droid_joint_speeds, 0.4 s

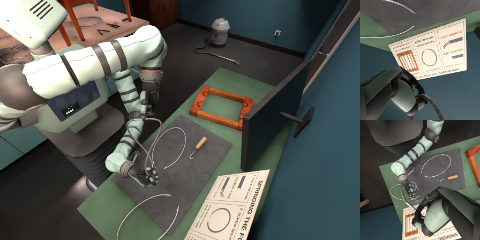R joints 133 16 -89 63 -122 135 83, 457 24 461, 41 -79 -45, -15 43 -89, 0, tips 15 33 91, 16 42 92, 6 38 52. L joints 32 -2 -53 87 -53 -81 -41, 510 -16 230, 67 40 62, -74 38 55, 0, tips 15 -34 90, 17 -40 91, 5 -38 53. Torso joints 262. Base. Camera 720 -182 834, -37 54 -76, 82 58 1

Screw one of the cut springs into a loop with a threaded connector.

[-0.05, 0.07, 0.03, -0.01, -0.01, 0.00, 0.16, 1.00, 0.000, 0.000, 0.000, 0.000, 0.000, 0.000, 0.000, 0.000, 0.000, -0.02, 0.06, 0.06, -0.06, -0.07, -0.14, -0.11, 1.00, 0.000, 0.000, 0.000, 0.000, 0.000, 0.000, 0.000, 0.000, 0.000, 0.000, 0.000, 0.000, 0.000]
